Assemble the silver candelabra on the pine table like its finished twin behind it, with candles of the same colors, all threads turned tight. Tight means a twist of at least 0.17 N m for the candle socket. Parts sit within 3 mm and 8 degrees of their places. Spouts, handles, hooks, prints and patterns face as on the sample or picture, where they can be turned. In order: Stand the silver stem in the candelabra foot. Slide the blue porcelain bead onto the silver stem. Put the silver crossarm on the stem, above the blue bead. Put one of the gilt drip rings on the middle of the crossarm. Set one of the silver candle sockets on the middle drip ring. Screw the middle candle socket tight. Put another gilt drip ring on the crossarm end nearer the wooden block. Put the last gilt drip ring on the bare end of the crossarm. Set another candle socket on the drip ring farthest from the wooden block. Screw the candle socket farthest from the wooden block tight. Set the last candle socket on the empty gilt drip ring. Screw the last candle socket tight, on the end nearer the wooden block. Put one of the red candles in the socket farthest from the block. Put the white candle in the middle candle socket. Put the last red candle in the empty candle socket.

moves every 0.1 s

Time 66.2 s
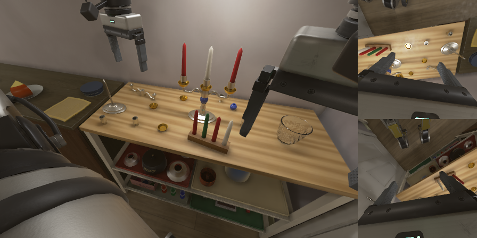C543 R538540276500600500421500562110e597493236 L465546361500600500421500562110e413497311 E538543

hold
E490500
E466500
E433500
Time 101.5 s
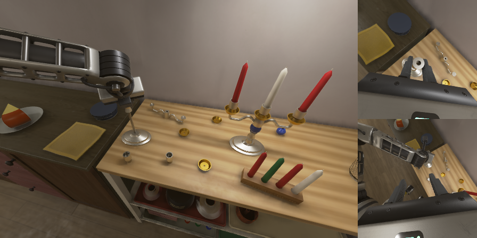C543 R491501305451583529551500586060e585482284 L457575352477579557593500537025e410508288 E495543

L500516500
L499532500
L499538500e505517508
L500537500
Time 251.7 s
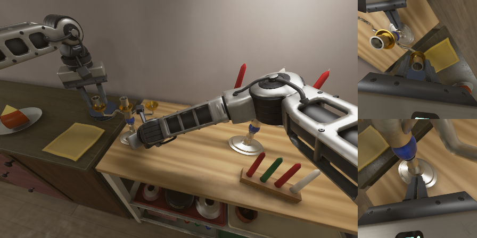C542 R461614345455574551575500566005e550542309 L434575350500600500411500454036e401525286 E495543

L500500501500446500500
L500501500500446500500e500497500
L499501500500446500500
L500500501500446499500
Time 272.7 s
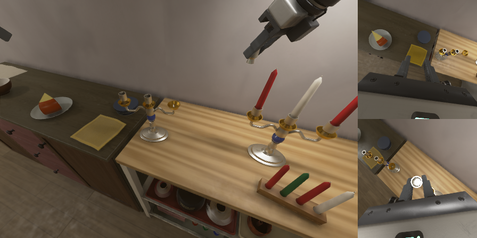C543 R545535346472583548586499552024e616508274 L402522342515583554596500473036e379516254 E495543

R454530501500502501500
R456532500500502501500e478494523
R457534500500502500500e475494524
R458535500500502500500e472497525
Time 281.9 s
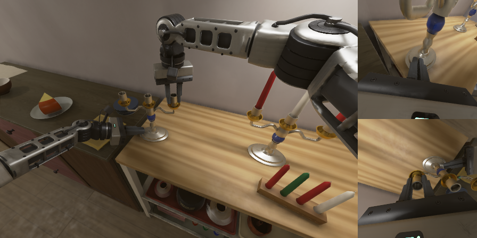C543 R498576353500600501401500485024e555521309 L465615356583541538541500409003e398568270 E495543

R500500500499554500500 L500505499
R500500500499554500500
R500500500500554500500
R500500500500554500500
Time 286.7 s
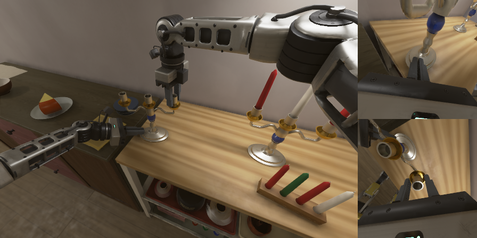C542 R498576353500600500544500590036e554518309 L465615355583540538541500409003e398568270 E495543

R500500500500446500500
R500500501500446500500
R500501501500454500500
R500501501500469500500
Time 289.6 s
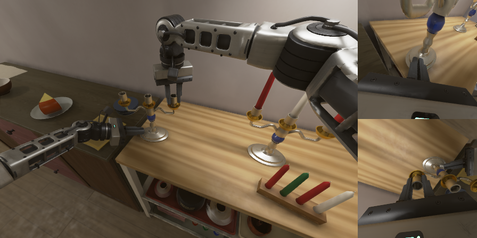C542 R498576354500600500401500483024e555522310 L465615356583540538541500409003e398568270 E495543

R500500500500554500492
R499500500500554500500
R499500500500554500500
R499500500500554501500
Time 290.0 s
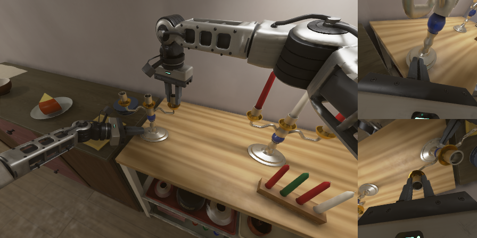C542 R498576353501600500421500561024e555521309 L464615356584540538541500409003e398569270 E495543

R499500501500554501500
R499500501500554500500e498495499
R499500501500554500500
R499500501500551501500
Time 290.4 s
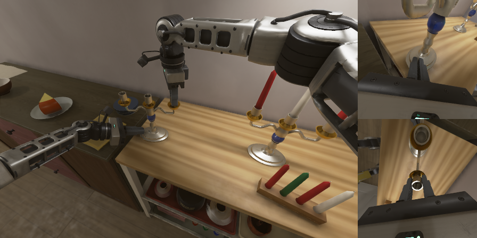C542 R498576353501600500490500600024e554519309 L464615356584540538541500409003e398569270 E495543

R499500501500538500500
R499500501500525500500
R499500501500519501500
R499500501500518500500
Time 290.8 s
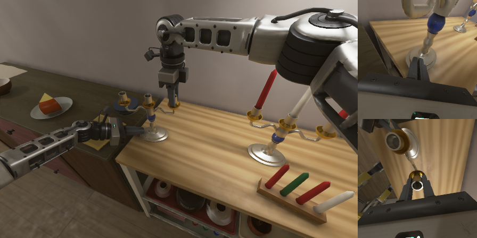C542 R498576353500600500535500594024e554519309 L464615356584540538541500409003e398569270 E495543

R499500501500518500500
R499500501500520501500
R499500501500533500500
R499500501500546500500
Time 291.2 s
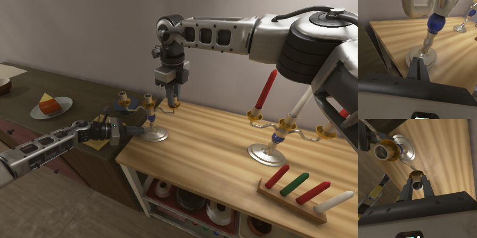C542 R498576353500600500560500580024e554518309 L464615356584540538541500409003e398569270 E495543

R499500501500552500500e499493498
R499500501500554500500
R499500501500554500500
R499500501500554500500
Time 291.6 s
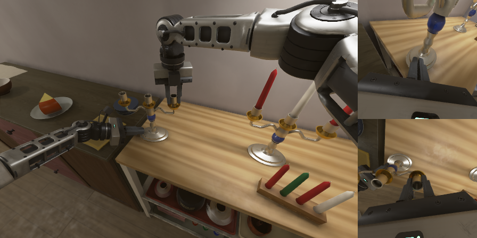C542 R498576353500600500600500504024e554516308 L464615356584540538541500409003e398569270 E495543

R499500501500554500500
R499500501500554500500
R500500501500554500500
R500499501500554500500
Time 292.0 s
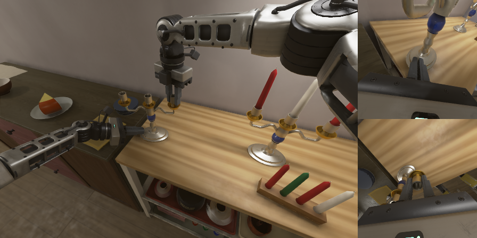C542 R498576353500600500571500429024e553514308 L464615356584540538541500409003e398569270 E495543

R500499501500554500500
R500499501500554500500
R500499501500554500500
R500499501500546500512
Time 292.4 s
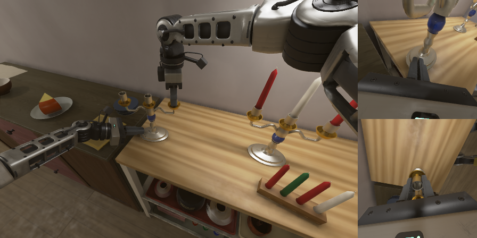C542 R498576353500600500497500400024e553512307 L464615356584540538541500409003e398569270 E495543

R500499501500508500500
R500500500500468500500e501500500
R501502500500450500500
R500501501500446500500
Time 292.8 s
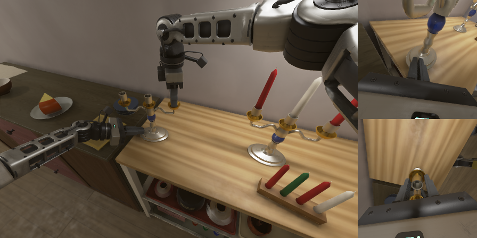C542 R498576353500600500513501401036e553512308 L464615356584540538541500409003e398569270 E495543

R500501501500446499500
R500501501500446499500
R500501500500446500500
R500501501500446500500
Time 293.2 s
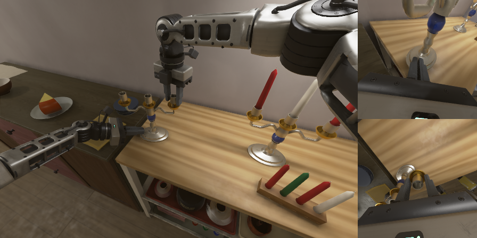C542 R498576353500600500587500450036e554515308 L464615356584540538541500409003e398569270 E495543

R500501501500446500500
R500501501500446500500
R500501501500446500500
R500501500500446500500
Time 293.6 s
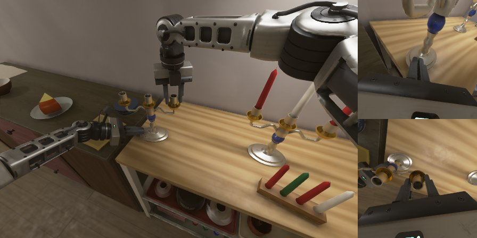C542 R498576353500600500596500530036e554517309 L464615356584540538541500409003e398569270 E495543

R500500501500446500500
R500500501500446500500
R500501501500446500500
R500501501500446500500
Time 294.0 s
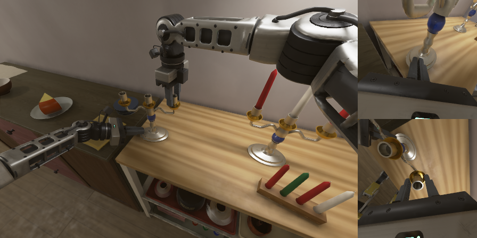C542 R498576353500600500544500590036e555519309 L464615356584540538541500409003e398569270 E495543

R500501501500446500500e500500500
R500500501500446500500
R500500500500446500500
R500501500500446500500
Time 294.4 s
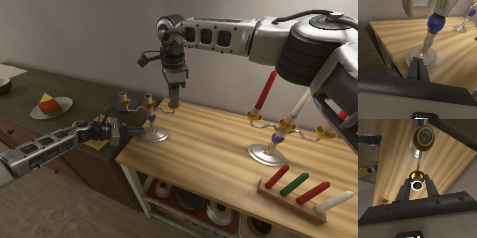C542 R498576353500600500464500593036e555520309 L464615356584540538541500409003e398569270 E495543

R500501501500446500500
R500501501500446500500
R500501501500446499500
R500501501500446499500
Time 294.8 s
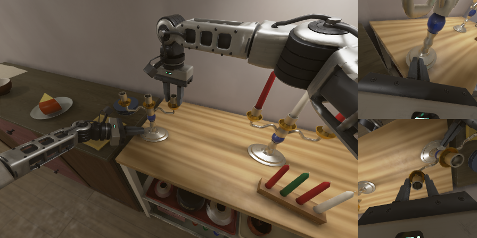C542 R498576354500600500407500537036e555521309 L464615356584540538541500409003e398569270 E495543

R500500500500446500500
R500500500500446500500
R500501501500446500500
R499501501500450500500
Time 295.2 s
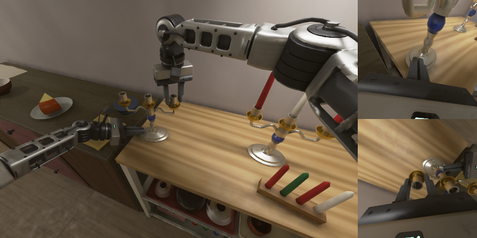C542 R498576353500600500410500457036e555522310 L464615356584540538541500409003e398569270 E495543

R500501501500469500500
hold
hold
hold
hold
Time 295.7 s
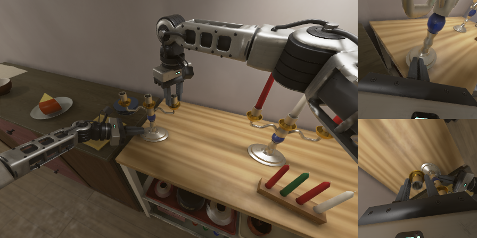C542 R498576353500600500424500435036e555523310 L464615356584540538541500409003e398569270 E495543

hold
hold
R500501502
hold
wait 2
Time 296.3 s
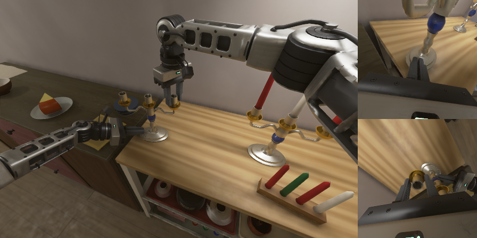C542 R498576354500600501424500435036e555523310 L464615356584540538541500409003e398569270 E495543

R500501500499522500483
R500500500499545500500
R500500501500553500500
R500500501500554500500e500494499
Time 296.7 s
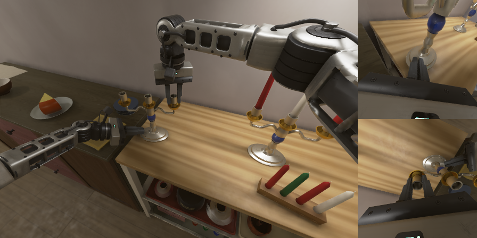C542 R498576354500600500400500492024e555523310 L464615356584540538541500409003e398569270 E495543

R500500501500554500500
R499500501500554500492
R499500501500554500500
R499500501500554500500
